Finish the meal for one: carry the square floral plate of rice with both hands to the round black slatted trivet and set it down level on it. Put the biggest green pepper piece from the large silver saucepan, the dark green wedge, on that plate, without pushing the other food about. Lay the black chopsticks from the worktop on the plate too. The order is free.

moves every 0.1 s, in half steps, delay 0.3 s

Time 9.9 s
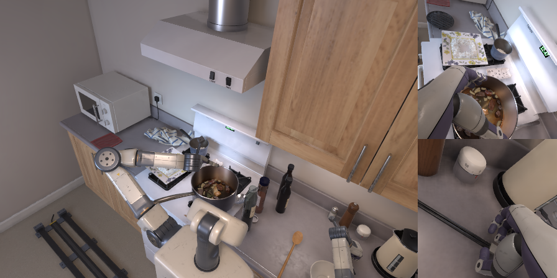C538 R676808429501600501600499506015t517525607i517568608m506543574r490540566l478539559e627761347 L504721492569560540567468433096t515512623i521394624m504394625r487393622l472396602e407682445

R500504500
hold
hold
Rt501505500i501495500
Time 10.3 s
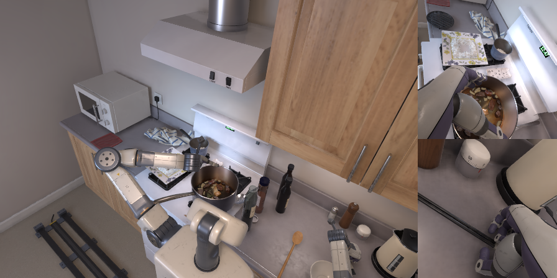C538 R676812429501600501600499506015t517525607i517568608m506543574r490540566l478539559e626763347 L504721492569560540567468433096t515512623i521394624m504394625r487393622l472396602e407682445

hold
Ri500495500
Rt500502500i500495500
Rt500502500i501495500
Rt500502500i501495500
Rt500503500i501495500
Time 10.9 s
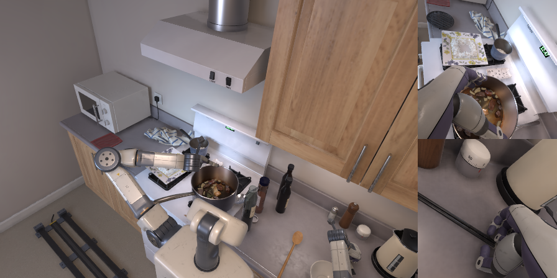C538 R676812429501600501600499506009t518530606i518563608m506543574r490540566l478539559e626763347 L504721492569560540567468433096t515512623i521394624m504394625r487393622l472396602e407682445

Rt500503500i500495500
Ri499500500
Rt500501499i500498499m500500499
Rt501503498i501497498m500500497r500500497l501500498
